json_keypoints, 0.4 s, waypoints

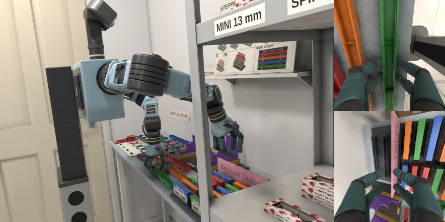R 417 -375 157, 38 1 -93, -93 0 -38, 16, tips 19 -16 131, 19 16 131, -19 16 131, -19 -16 131. L 246 -49 16, 0 0 -100, -100 3 0, 21, tips 19 18 131, 19 -19 131, -19 -19 131, -19 19 131. Base. Camera -145 -1118 451, 39 91 -14, 91 -41 -9
{"right": {"points": [372.4, -375.2, 267.8, 434.0, -374.7, 163.3, 400.9, -374.5, 149.9], "thumb": [18.7, -16.1, 131.1], "index": [18.6, 15.8, 131.2], "middle": [-18.6, 16.4, 130.7], "ring": [-18.6, -16.4, 131.0]}, "left": {"points": [246.0, -49.2, 136.0, 225.3, -48.2, 16.0, 266.6, -49.4, 16.0], "thumb": [18.6, 18.5, 130.6], "index": [18.6, -18.9, 130.8], "middle": [-18.6, -18.7, 131.1], "ring": [-18.6, 18.7, 130.8]}, "base": [0.0, 0.0, 0.000]}

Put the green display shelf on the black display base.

{"right": {"points": [372.3, -375.2, 267.8, 434.2, -374.7, 163.4, 400.7, -374.5, 149.8], "index": [18.6, 16.4, 131.3], "middle": [-18.6, 17.0, 130.8], "ring": [-18.6, -17.0, 131.1]}, "left": {"points": [252.7, -49.5, 164.4, 239.8, -48.7, 44.5, 265.3, -49.4, 44.4], "thumb": [18.6, 7.9, 126.1], "index": [18.6, 1.1, 122.6], "middle": [-18.6, 0.9, 122.6], "ring": [-18.6, -0.4, 122.9]}, "base": [0.1, 0.0, 0.000]}
